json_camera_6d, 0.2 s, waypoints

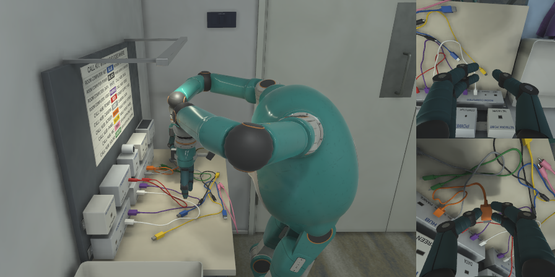R -120 73 1312, 0 94 34, 79 21 -58, 14, tips 0 -14 145, 12 17 146, -12 17 147. L -66 154 949, -3 93 38, -2 38 -93, 23, tips 0 20 145, 12 -20 146, -12 -19 147. Base. Camera 682, -1 -93 -38
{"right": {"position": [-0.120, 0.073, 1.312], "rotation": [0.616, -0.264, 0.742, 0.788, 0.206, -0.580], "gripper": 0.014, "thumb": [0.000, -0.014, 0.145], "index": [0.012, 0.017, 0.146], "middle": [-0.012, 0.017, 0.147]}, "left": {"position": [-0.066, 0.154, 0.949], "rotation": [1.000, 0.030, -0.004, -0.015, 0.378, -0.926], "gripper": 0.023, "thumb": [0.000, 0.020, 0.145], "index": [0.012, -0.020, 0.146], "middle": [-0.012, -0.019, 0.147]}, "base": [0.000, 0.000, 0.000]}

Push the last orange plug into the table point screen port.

{"right": {"position": [-0.142, 0.059, 1.316], "rotation": [0.819, -0.183, 0.544, 0.574, 0.283, -0.769], "gripper": 0.000, "thumb": [0.000, 0.019, 0.124], "index": [0.012, -0.011, 0.132], "middle": [-0.012, -0.013, 0.132]}, "left": {"position": [-0.066, 0.154, 0.949], "rotation": [1.000, 0.030, -0.004, -0.015, 0.378, -0.926], "gripper": 0.023, "thumb": [0.000, 0.021, 0.145], "index": [0.012, -0.020, 0.146], "middle": [-0.012, -0.019, 0.147]}, "base": [0.000, 0.000, 0.000]}
